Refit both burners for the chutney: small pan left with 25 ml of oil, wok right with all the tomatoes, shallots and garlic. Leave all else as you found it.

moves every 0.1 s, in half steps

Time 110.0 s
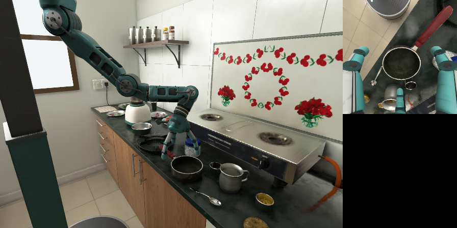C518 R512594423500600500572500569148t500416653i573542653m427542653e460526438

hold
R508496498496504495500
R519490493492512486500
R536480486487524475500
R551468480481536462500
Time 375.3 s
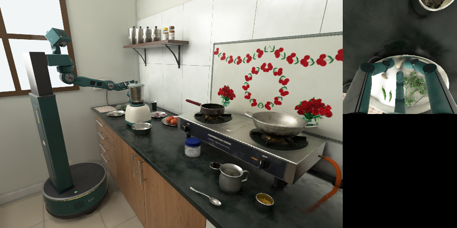C518 R395620724500600500561500421026t500478652i518510652m482510652e357559666

R498498501t500501500i501500500m499500500
Ri501501501
Rm498501501
Rt500502501i499499501m501499501
Rt500505500i496498500m503498501
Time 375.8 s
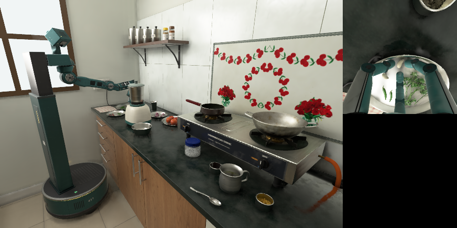C518 R395620724500600500561500421026t500479652i518511653m482510652e357560666

Rt500505500i495497500m504498500
Rt500502499i498499499m502499499
Rt500504499i495497498m505497498
Rt500502500i498499500m502499500
Rt500502499i497498499m503498499
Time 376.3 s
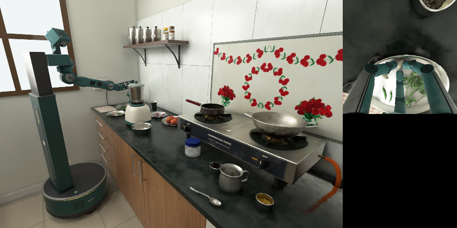C518 R395620724500600500561500421013t500485652i512507652m487507652e357560666

Rt500502499i497498499m503499499
hold
hold
hold
R495502495
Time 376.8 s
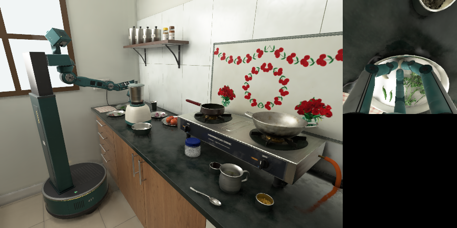C518 R395620724500600500561500421009t500486651i511506651m490506651e357560666

R489502489
R484502488t500501500
R486500487
R487502489
R489502491
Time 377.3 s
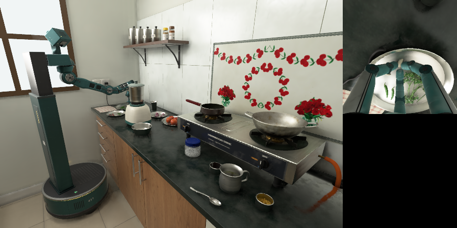C518 R392620721500600500561500421008t500486651i510506651m490506651e354570663

R492500492
R492500494
hold
R498502499t500502500
hold
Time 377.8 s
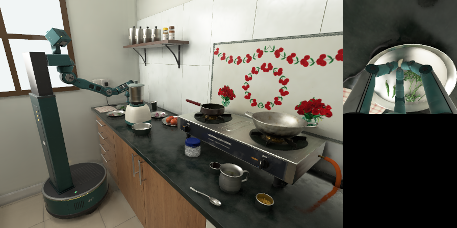C518 R390619720500600500561500421008t500487651i510506651m490506651e353573662

Rm501499500
hold
R500500500t500500499m501500500
R500496500t500499500i501500500m499501500
R500482500t500498500i501501500m498501500
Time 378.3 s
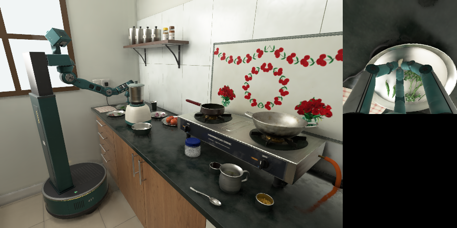C518 R390619720500600500561500421008t500487652i510506651m490506651e353573662

R501466502500502500500t500498500i502501500m497502500
R501460502500506500500t500495501i505503501m495503501
R501460502500510500500t500495500i505503501m495503501
R501468502500512500500i505503501m495503501
R501476502500510500500t500498500m497502501
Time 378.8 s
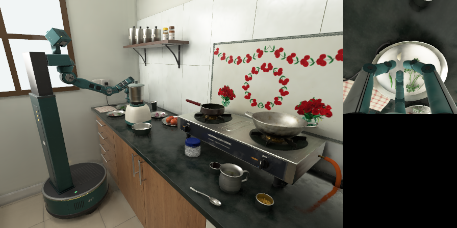C518 R390610720500600500556500417020t500481652i516509652m485509652e353571663

R498486501500506500500
R500490500500504500500
R500496500
hold
hold
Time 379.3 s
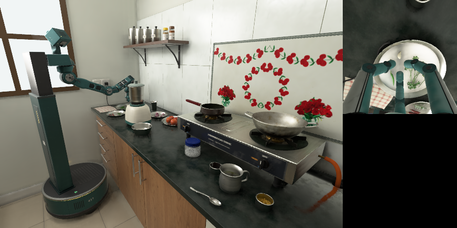C518 R390608720500600500553500415023t500480652i517510652m483510652e354571663

hold
hold
R502502499
R504504499
hold
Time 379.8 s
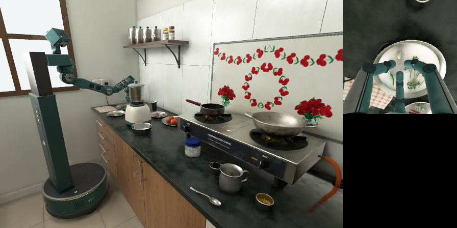C518 R390608720500600500553500415023t500480652i517510652m483510652e354571663

hold
hold
Rt500496501i503502501m497502501
Rt500481505i516509505m483510505
Rt500463506i536521506m464521506
